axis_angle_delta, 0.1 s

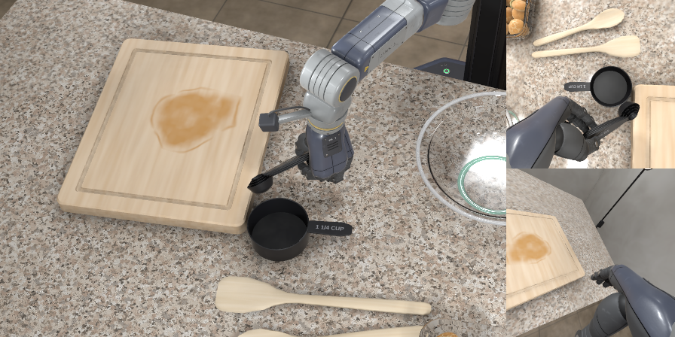R 593 1 256, 0 0 -100, 100 0 0, 96, tips 15 -12 123, 21 106 124, 4 106 125, -13 107 122, -28 104 102. L 623 478 117, 12 -65 -75, 3 -75 66, 8, tips 16 -36 124, 21 -60 126, 4 -58 125, -12 -86 122, -26 -86 107. Camera 905 1315 1264, -14 -59 -80, -93 36 -11

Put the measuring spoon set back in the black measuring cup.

right position: -0.1 0.1 0.0; rotation: 0.58 -0.81 0.11 0.1
left position: 0.0 0.2 0.0; rotation: -0.60 0.54 0.59 0.4; gripper: 0.0; thumb: 0.0 -0.3 -0.1; index: 0.0 0.2 -0.1; middle: 0.0 0.1 0.0; ring: 0.0 0.0 0.0; little: 0.0 0.0 0.0
